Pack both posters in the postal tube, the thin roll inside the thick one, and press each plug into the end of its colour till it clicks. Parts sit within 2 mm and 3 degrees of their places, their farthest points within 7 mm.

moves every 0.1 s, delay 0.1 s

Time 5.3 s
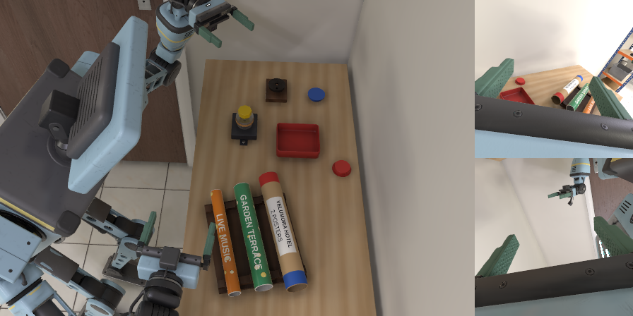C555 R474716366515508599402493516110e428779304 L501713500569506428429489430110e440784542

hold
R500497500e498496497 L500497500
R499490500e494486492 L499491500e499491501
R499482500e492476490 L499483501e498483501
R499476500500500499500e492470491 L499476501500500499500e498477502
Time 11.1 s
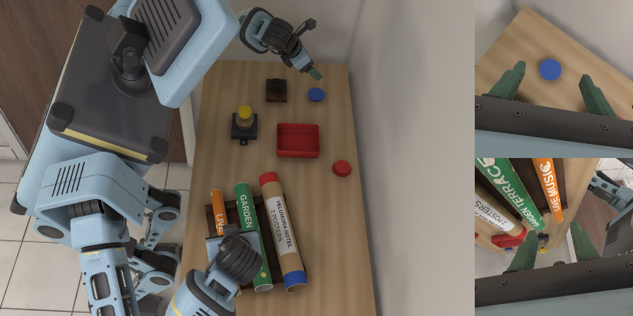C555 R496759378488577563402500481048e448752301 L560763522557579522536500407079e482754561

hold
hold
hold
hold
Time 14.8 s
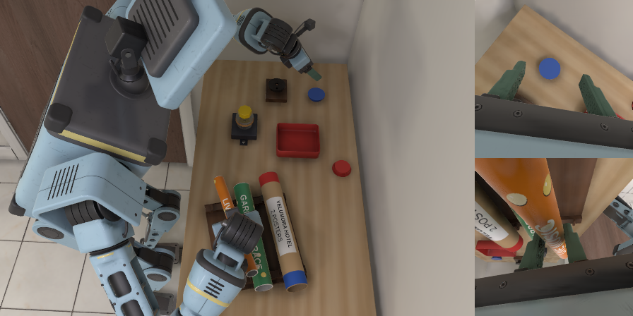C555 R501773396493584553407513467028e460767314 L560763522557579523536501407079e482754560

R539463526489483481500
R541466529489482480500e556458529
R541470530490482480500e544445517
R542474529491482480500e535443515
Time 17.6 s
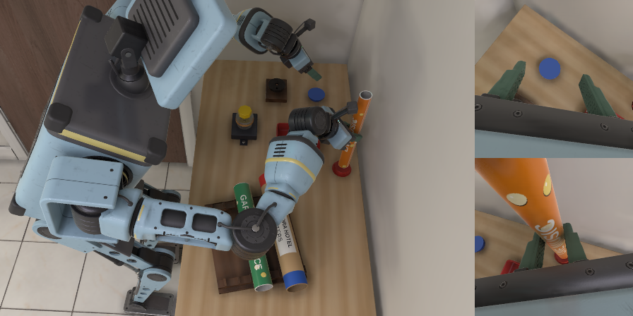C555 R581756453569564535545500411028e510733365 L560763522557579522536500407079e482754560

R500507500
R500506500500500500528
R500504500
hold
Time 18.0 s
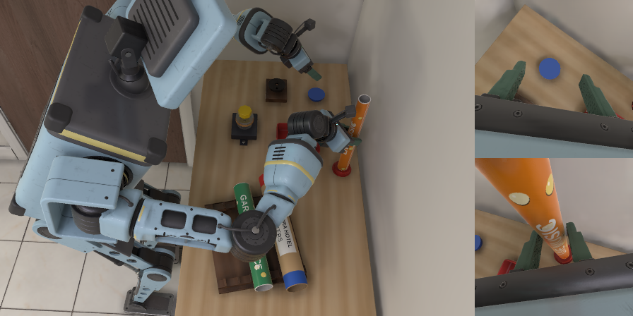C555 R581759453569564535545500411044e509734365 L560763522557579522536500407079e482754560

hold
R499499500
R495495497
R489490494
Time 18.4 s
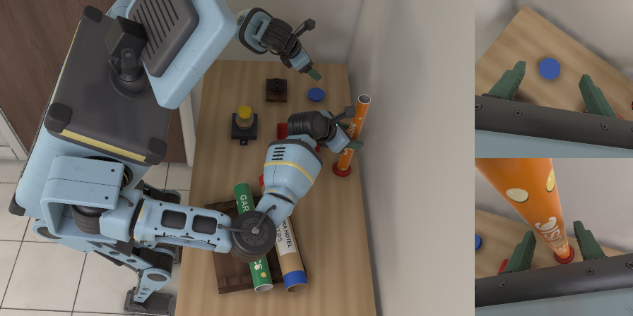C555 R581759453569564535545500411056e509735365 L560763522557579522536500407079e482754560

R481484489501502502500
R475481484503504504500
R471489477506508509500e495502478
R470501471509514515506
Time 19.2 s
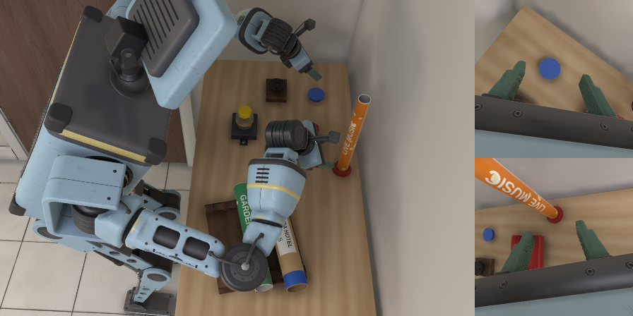C555 R559756433556577531513528405062e505737348 L560763522557579522536500407079e482754560

R472513469511517519500
R471513469511517520500
R471512469511518520500
R472511470512518519500
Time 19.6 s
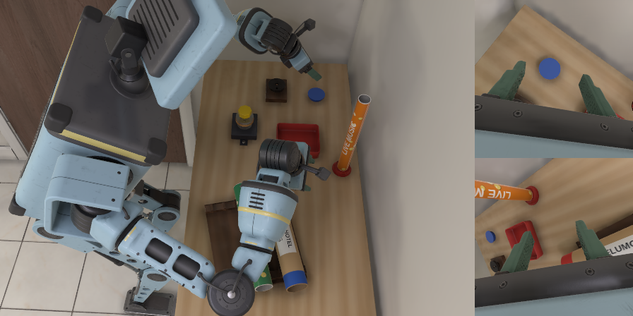C555 R545761418539586532475544414062e496743334 L560763522557579522536500407079e482754560

R471511470512517519500
R471511469511516520500
R471510469511517519500
R471509470511517519500
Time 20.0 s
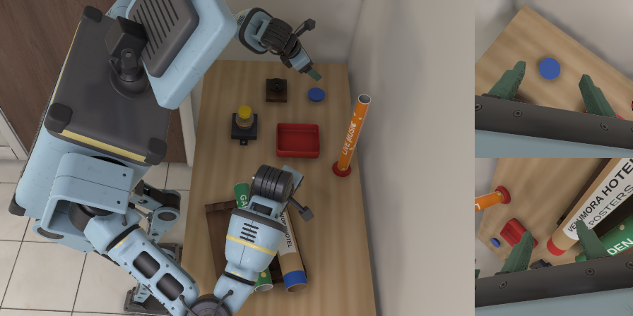C555 R532766405523589540441546433062e484748321 L560763522557579522536500407079e482755560

R471509470511517519500
R472510469511517519500
R472511470512516519500
R473511471511516518500
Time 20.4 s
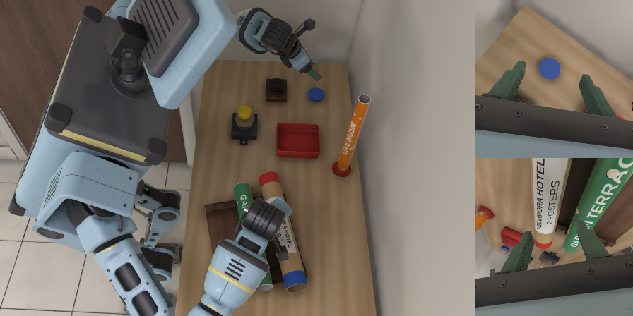C555 R520770392510585551416534459062e467748308 L560763522557579522536500407079e482755560

R477511476509514516500
R483511483508512513500
R489511491506509510500
R493510498504506507500
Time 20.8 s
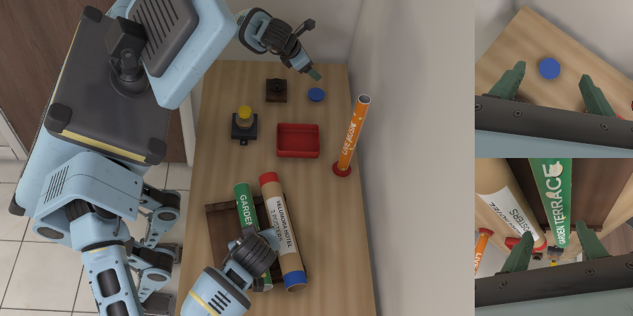C555 R512774384504580560405521478062e455745301 L560763522557579522536500407079e482755560

R497507501
hold
hold
hold
R500506504500500500497
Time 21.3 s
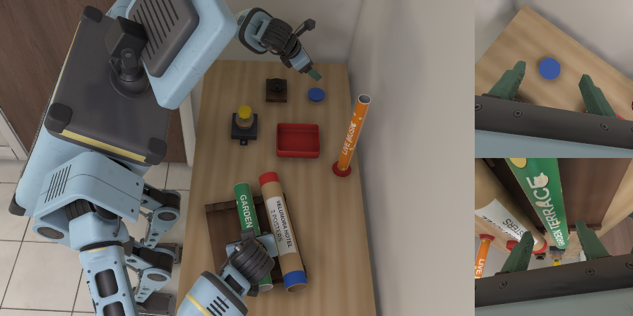C555 R511777384503579561403517482062e452745300 L560763522557579522536500407079e482754560

R500512509
R501518514
R501520516500500500497
R500519515
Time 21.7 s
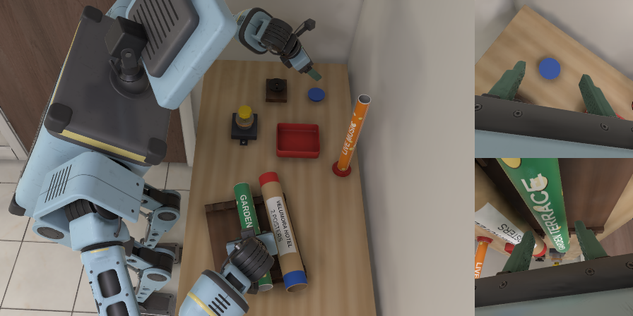C555 R511781388503579562403517482059e454748302 L560763522557579522536500407079e482754560

R500515512500500500497
R500512509
R500509507500500499497
R500505504
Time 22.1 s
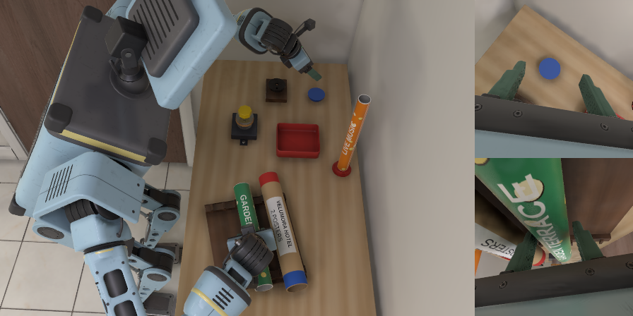C555 R512788393502579562403517482053e456753305 L560763522557579522536500407079e482754560

R500502502500500500497
hold
R500500500500500500497
hold
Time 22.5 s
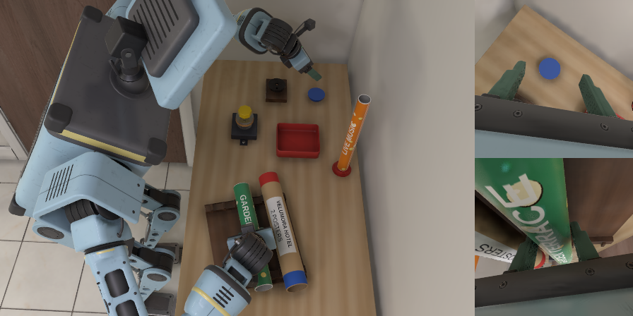C555 R512790394503579562403518482047e457755305 L560763522557579522536500407079e482754560

R500500500500500500497
R500499500
R500492500
R501482500500499499497
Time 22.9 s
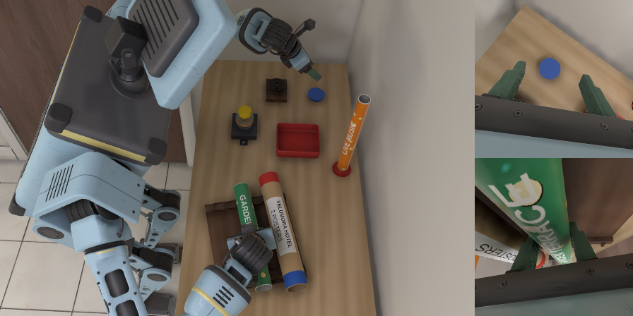C555 R512789394503579562403517482043e457754305 L560763522557579522536500407079e482755560

R504472503497497495500
R507464507493494491500
R511456512490491487500e533488511
R515452517489489485500
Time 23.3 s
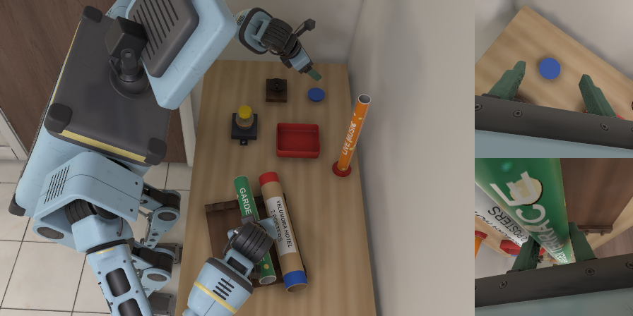C555 R513778396505581558406523476041e462752306 L560763522557579522536501407079e482754560

R518450520489488483500
R519450521489488483500
R520450522489487483500
R521451523489486483500
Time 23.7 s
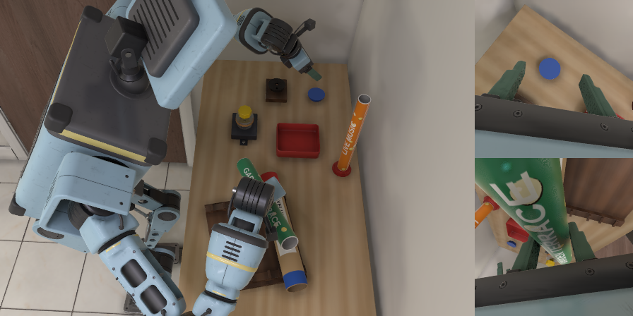C555 R520757404517588545420539455041e481744316 L560763522557579522536501407079e482754560

R522452523489486484500
R523452524489485484500
R524452524490485484500
R525453525490485484500e517453526
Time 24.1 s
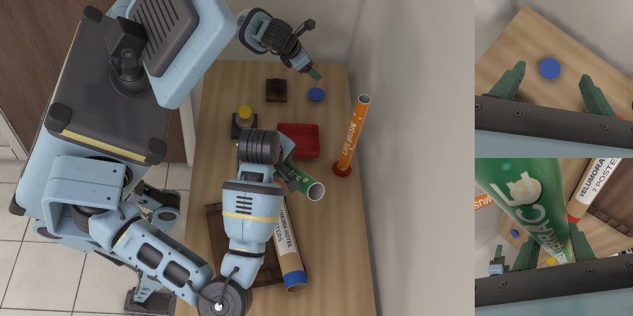C555 R530736414530588535443547432041e498730332 L560763522557579523536501407079e482754560

R527454525490485484500e512450526
R528453525490485484500
R529455526490484484500
R531456526490484484500
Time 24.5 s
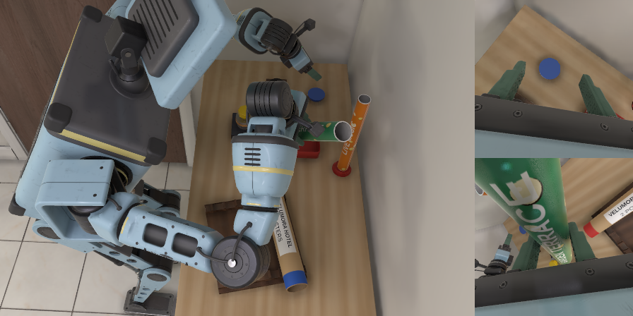C555 R541715425544585530472545415041e504711344 L560763522557579523536501407079e482754560

R533457525490485484500
R534457526490485484500
R535459526490484484500
R537461526490484484500
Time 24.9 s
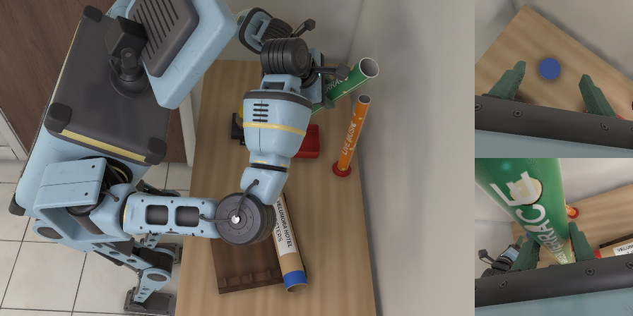C555 R557694438557577529506531405041e506694363 L560763522557579522536501407079e482754560

R540464526490484483500
R541468525491485483500
R537477521492487485500
R531486517493489487500
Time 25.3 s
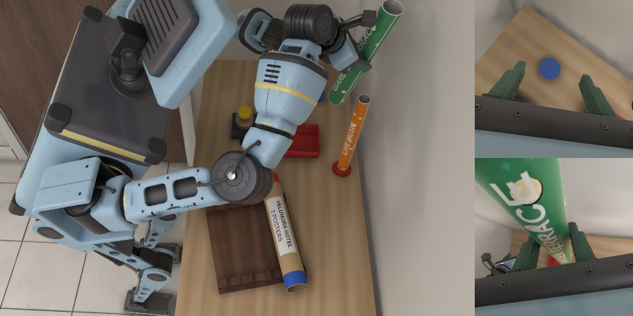C555 R571680448566568532531514406041e504687374 L560763522557579522536501407079e482754560

R522496511495492490500
R513503505497495493500
R507505501
hold
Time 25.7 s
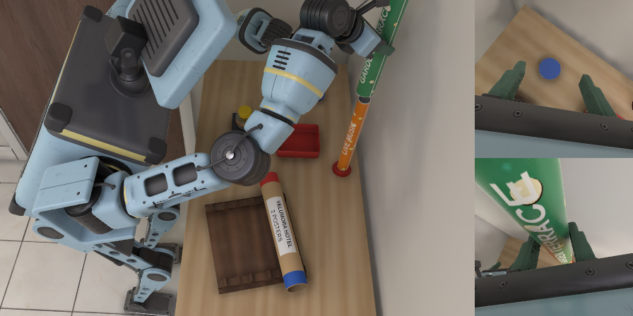C555 R581678453571560535544500410041e504687381 L560763522557579522536500407079e482754560

hold
hold
R499507500501500499500
R498514500
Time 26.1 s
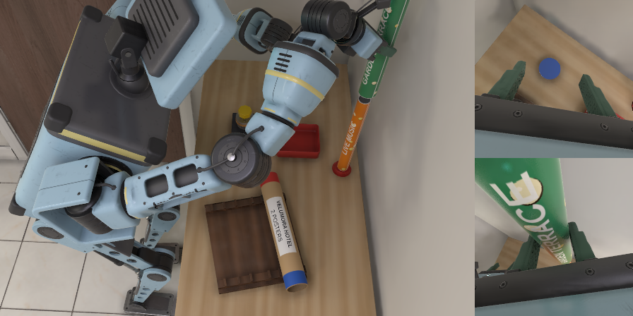C555 R581678453572560535544500410041e504688380 L560763522557579522536500407079e482754560

R498518500501500500500
R499518500
R500519500
R500522500
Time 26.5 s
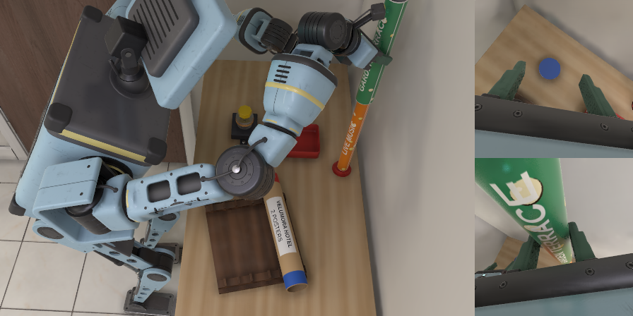C555 R581685453572559536544501410041e506692377 L560763522557579522536500407079e482754560

R500530500
R499539500
R500545499
R500549500e506532487
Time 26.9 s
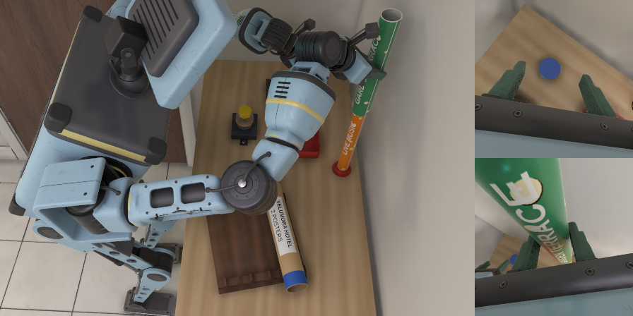C555 R581698453572559536544501410041e508699372 L560763522557579522536500407079e482754560

R500550500
R499550501
R499550500
R499551501
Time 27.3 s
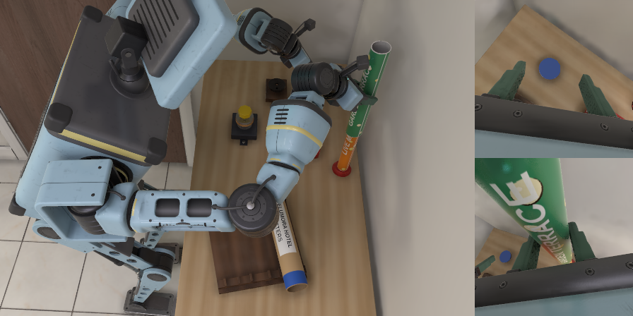C555 R581722453572559536544501410041e510715366 L560763522557579522536500407079e482754560

R500551500
R500549500500499500500
R499545500
R499539500
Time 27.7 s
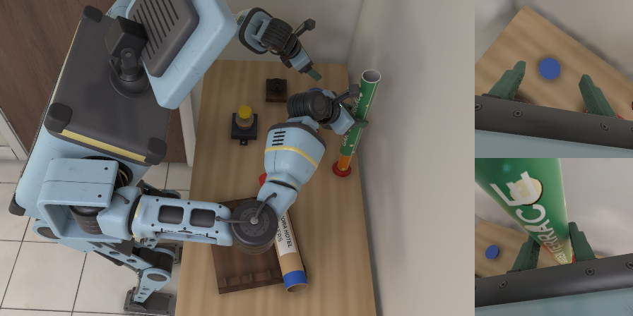C555 R581744453572559536545501411041e510727363 L560763522557579522536500407079e482754560

R500529500
R500520500
R500509500
hold
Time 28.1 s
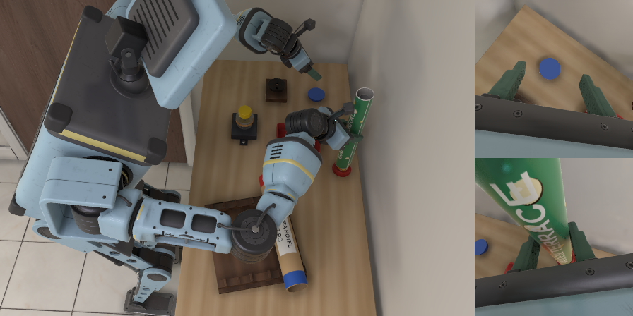C555 R581755453572559536545501411041e510731363 L560763522557579522536500407079e482754560

hold
R500504500
R501508500
R501510500
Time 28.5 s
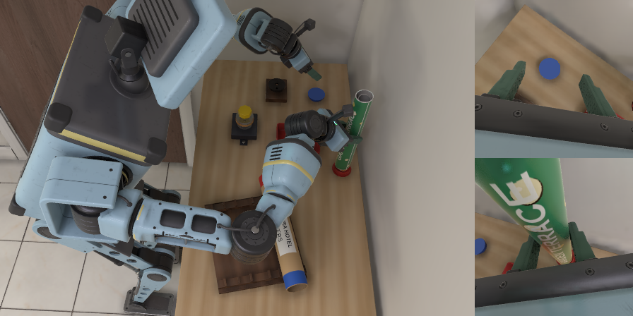C555 R581757453572559536545501411041e509732363 L560763522557579522536500407079e482754560

R501508500500500500529
hold
hold
hold
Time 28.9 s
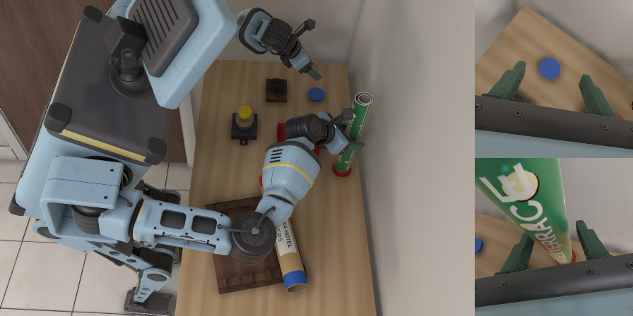C555 R581760453572559536545501411069e509734363 L560763522557579522536500407079e482754560

R499499499
R494495497 L500501500
R488490494 L500503500e499496503
R480484490 L500504499e499493504
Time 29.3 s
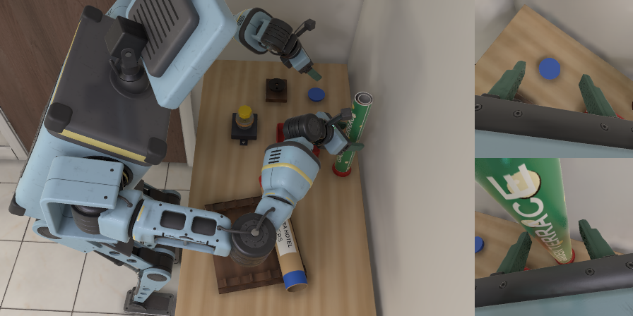C555 R579757452572559536545501411070e509733361 L560764522557579522536500407079e482754561

R475481485501502502500 L501505499e500494503
R474488478506508508500 L501506498e501496501
R475498472511513514505 L502507497501500501500e503497500
R477505470513515517500 L503507496501499501500e504499498
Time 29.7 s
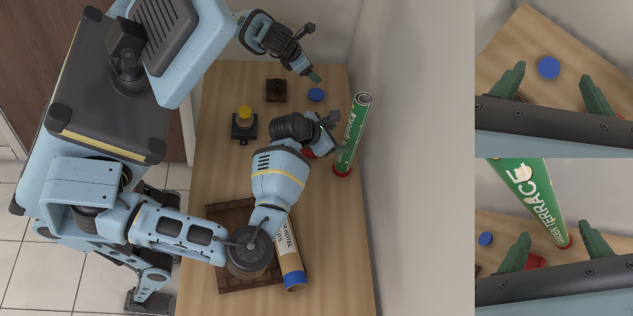C555 R569752444570562535537509408070e508731354 L560766521557579523536501407079e481752562

R479509470513516518500 L503508496
R480510470513516518500 L503509496500499501500
R480510470513516518500 L503511496500499502500
R480510470513516518500 L504512496500500502500
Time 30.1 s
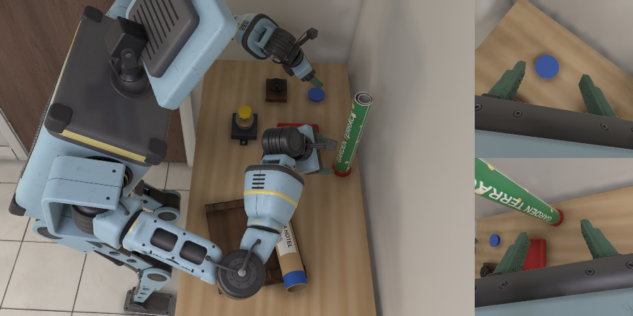C555 R560756431560573533509535407075e503735344 L562770519555580524537502407079e483753560

R480510471512516518500 L504513497499500502500
R480510472512515518500 L502515498
R480509472513515518500 L501516499499500501500
R479509471513516518500 L500515501
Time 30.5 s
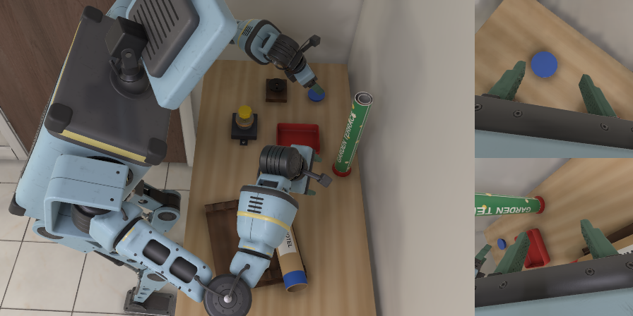C555 R551760418547581535476550417075e497740333 L563776518553581523537502407079e483755559

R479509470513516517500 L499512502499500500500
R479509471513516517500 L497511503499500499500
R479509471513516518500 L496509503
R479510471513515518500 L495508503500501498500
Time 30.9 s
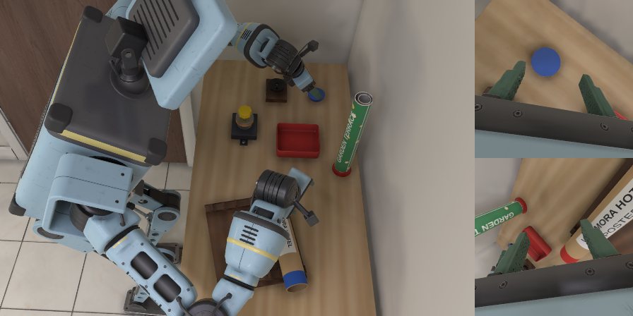C555 R541764406535584542444554437075e487743321 L562781519554581522537501407079e481757560

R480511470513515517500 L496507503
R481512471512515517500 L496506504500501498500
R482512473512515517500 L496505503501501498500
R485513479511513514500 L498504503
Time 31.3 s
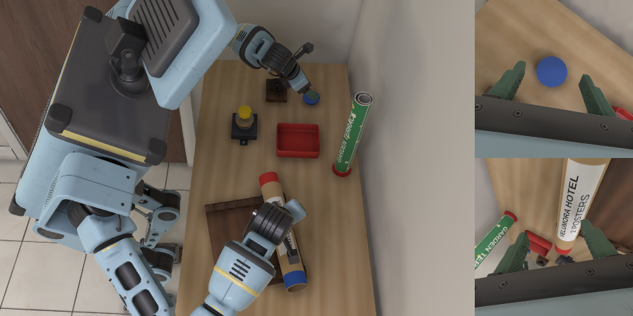C555 R533768393523583551419546463075e473745310 L560784520556580522536500407079e477758562

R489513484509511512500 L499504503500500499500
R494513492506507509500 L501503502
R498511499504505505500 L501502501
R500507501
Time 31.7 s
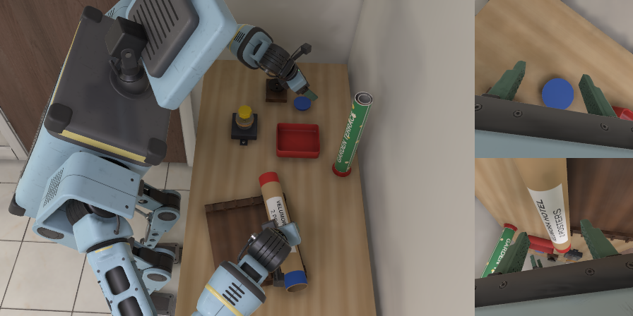C555 R529774387518579558408535481075e463745304 L560785521558579522536500407079e476758563

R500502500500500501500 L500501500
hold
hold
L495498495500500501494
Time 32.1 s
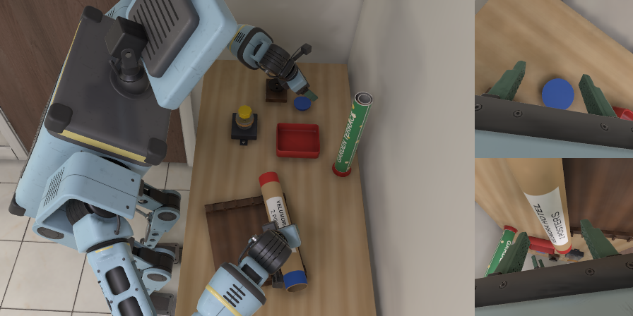C555 R529775388518579559408534482075e462746304 L560786521557579522536500407079e475758563

L488496490500500502500
L481496484498501505500
L477498481497501507500
L480500484498501506500
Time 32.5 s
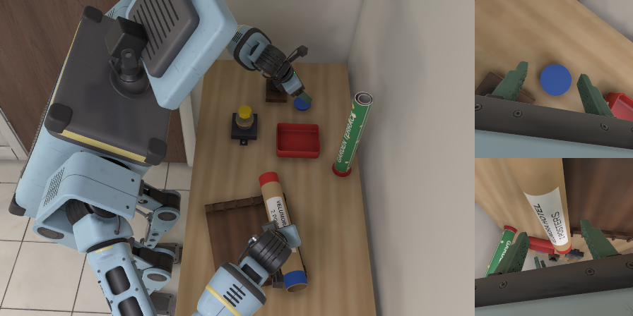C555 R529775388518579559408534482075e462746304 L553785515552583519535500406073e476759562

L486502488
L493502494
L498501498500500501500
hold
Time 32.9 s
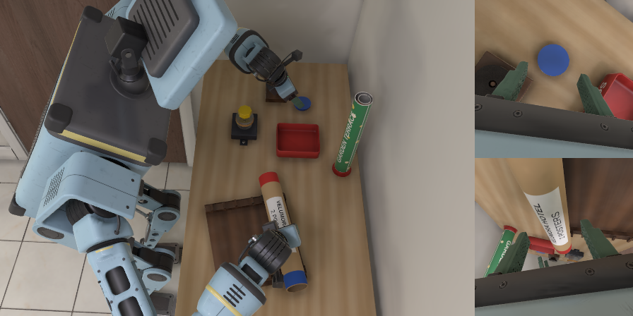C555 R529775388518579559408534482075e462746304 L549785512550584519534500406073e477760561

hold
R501506505 L504505502
R502512510 L507510503
R504518514 L510516504
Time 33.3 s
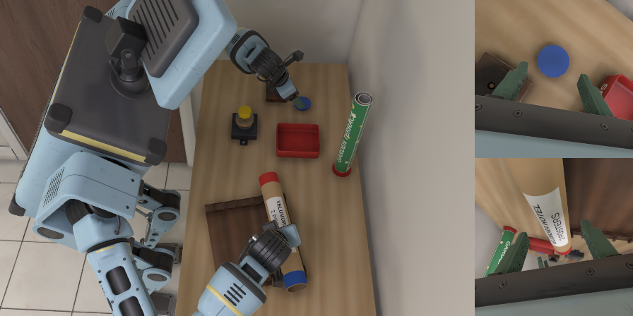C555 R529777390518579559408534482075e464748306 L550787513550585519534501406073e477760561

R505521516 L511518504
R504521516 L509517503
R503517513 L508513503
R502513509 L506510503
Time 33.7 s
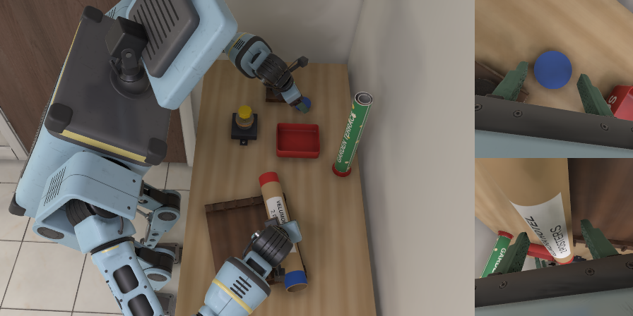C555 R531785396518579559408534482075e466752309 L554794514550585519534501406073e476762560

R502509507500501500460 L505508502499500500460
R502505504500501500460 L503505501499500500460
R501502502500500500460 L501502500500500500460
R500501500500500500460 L500501500500500500490
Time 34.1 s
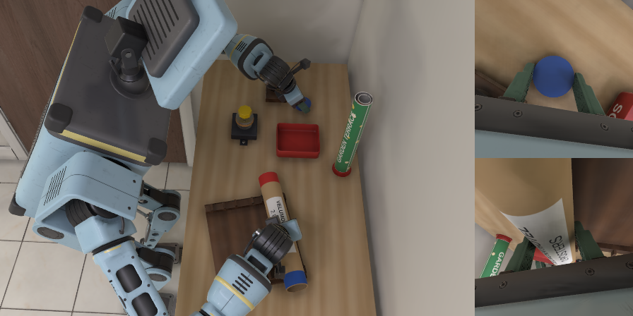C555 R532788398518579559408534483053e468755311 L556796515550585518534500406055e476763560

R500501500500500500490 L500501500500500500490
R500501500500500500490 L500501500500500500490
R500501500500500500490 L500501500500500500490
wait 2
R500492500 L500497500
R501482501499499499500 L501492500
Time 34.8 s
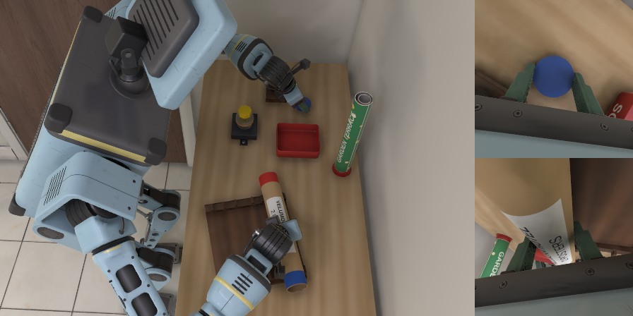C555 R532788398519579559408535483052e468755311 L556796515550585518534500406054e476763560

R507470505496496495500 L503485499501500500500
R512462510493492491500 L504481497
R517454515491489487500 L509477494502501501500
R520450519489487485500 L512475491503501501500
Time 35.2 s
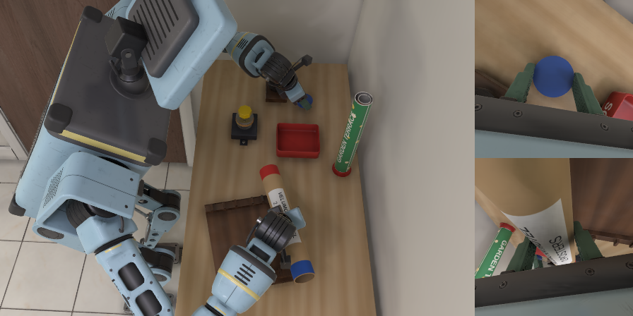C555 R534777400520581555412539475052e474751313 L557791514550585519534501406054e478761559

R520448522488487484500 L511475488503501501500e522487488
R518448524488487483500 L509476486502502501500e521479493
R516447524488486483500 L506479487501502501500e517477496
R515447524488486483500 L504483490501502501500e513481498
